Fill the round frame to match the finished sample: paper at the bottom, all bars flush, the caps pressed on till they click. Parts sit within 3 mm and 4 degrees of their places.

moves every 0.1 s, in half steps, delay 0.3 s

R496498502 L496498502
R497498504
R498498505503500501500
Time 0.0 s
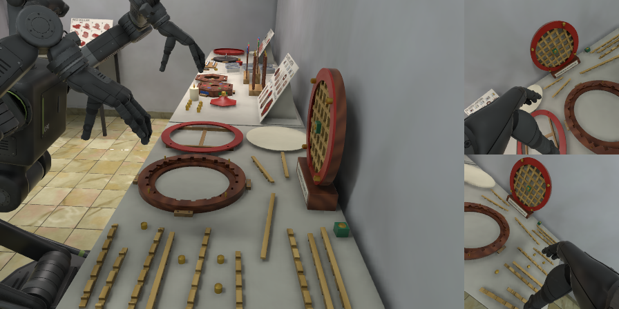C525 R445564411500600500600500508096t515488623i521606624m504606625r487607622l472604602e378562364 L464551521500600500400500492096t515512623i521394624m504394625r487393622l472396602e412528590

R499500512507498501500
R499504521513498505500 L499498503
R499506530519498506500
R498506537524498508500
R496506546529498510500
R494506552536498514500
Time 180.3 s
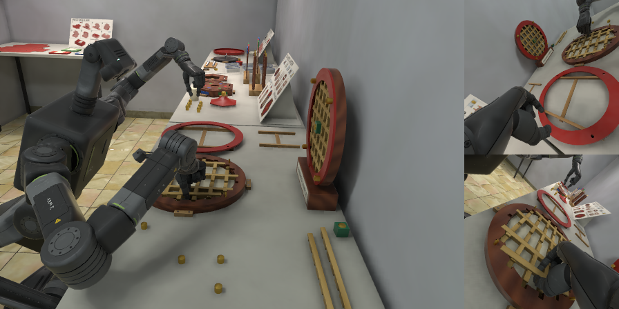C525 R475627462509599506504494600002t516534624i516556625m507545563r490543556l479540552e434609374 L464596613513599489426517565015t515474624i515431625m506457574r490460566l478461559e383601634

R497504499
hold
hold
Rt501507498i501494498l500499501
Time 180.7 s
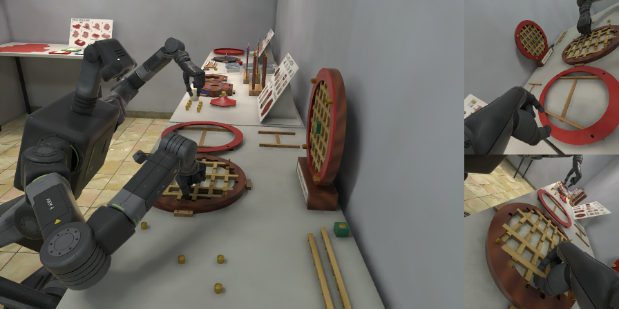C525 R474628462509599506504494600002t516534624i516556625m507545563r490543556l479540552e434609374 L464596613513599489426517565015t515474624i515431625m506457574r490460566l478461559e383601634

Rt500502499i500498499l500500501
Rt500499500i500501500l500501500
Rt500499500i500501500l500501500
R499500498t500498500i500502500
Rt500497500i499502500
Rt500493500i499507500m500500502r500499501l501499501
Rt500489501i499509501m500499505r500498504l501499504
Rt500488501m500499504l500499503
Rt500489501i500505500m499499507r500499507
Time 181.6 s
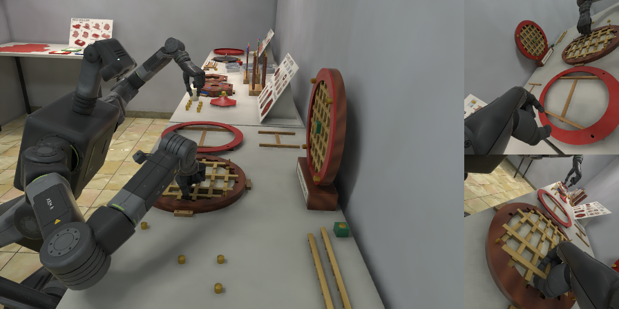C525 R474628462509599506504494600006t516532623i516560625m507545563r490543556l478540552e434609374 L464596613513599489426517565015t515474624i515431625m506457574r490460566l478461559e383601634

Rt500491501l500500502
Rt500491502m500500505
Rt499491501m500500502r500500502
Rt499492501m500500502r500500502l500500502
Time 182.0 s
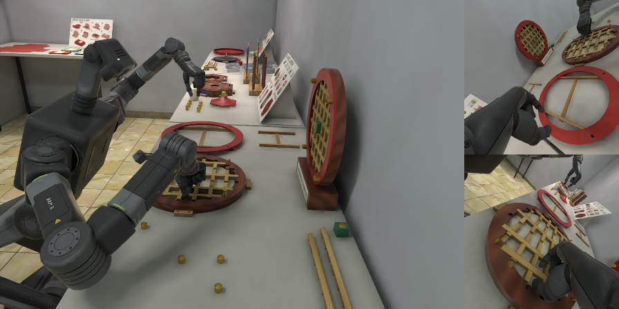C525 R474628462509599506504494600016t515525623i515569625m506543571r490540563l478539556e434609374 L464596613513599488426517565015t515474624i515431625m506457574r490460566l478461559e383601634

hold
R498500496
R498494496l501500501
R498472496l501500501
R500444491500502500500t500492501
R509420469500516500500t500494501
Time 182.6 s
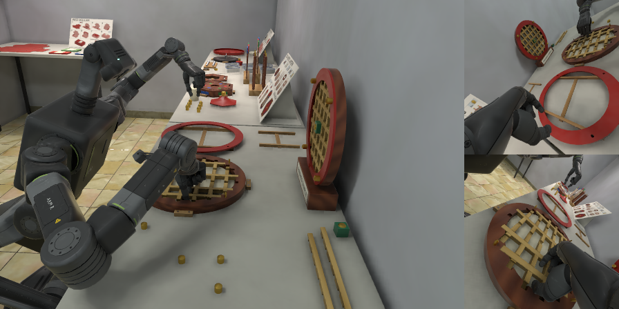C525 R474628462509599505504494600018t515524624i515569625m506543574r490541566l478539558e434609374 L464596613513599489426517565015t515474624i515431625m506457574r490460566l478461559e383601634

R519416444502530499500t500503500e476458483
R530440412503550501500t500507499
R536468393503560501500t500507499
R541490380504568503500
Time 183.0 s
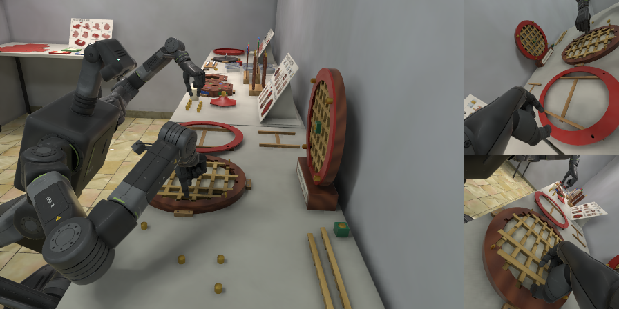C525 R476617459509599505510494599025t515516625i515569625m506543574r490541566l479539559e433604373 L464596613513599489426517565015t515474624i515431625m506457574r490460566l478461559e383601634

R545494378503568501500t500502500
R545496378503568501500
R544496380503568501500
R543496379503570501500
